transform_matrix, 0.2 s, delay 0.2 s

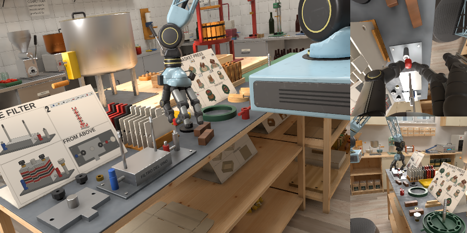R 573 49 134, -2 16 -99, -99 16 4, 14, tips 0 -21 175, 30 95 176, 0 17 177, -30 95 176. Base. Camera -153 819 472, 65 -69 -30, -75 -65 -13
matrix: -0.164 -0.986 -0.016 0.573 -0.975 0.160 0.157 0.049 -0.153 0.041 -0.987 0.134; gripper: 0.014; thumb: 0.000 -0.021 0.175; index: 0.030 0.095 0.176; middle: 0.000 0.017 0.177; ring: -0.030 0.095 0.176
base: 0.000 0.000 0.000

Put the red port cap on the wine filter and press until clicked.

matrix: 0.018 -0.999 -0.043 0.579 -0.986 -0.025 0.163 0.111 -0.164 0.039 -0.986 0.117; gripper: 0.000; thumb: 0.000 -0.011 0.172; middle: 0.000 0.001 0.171
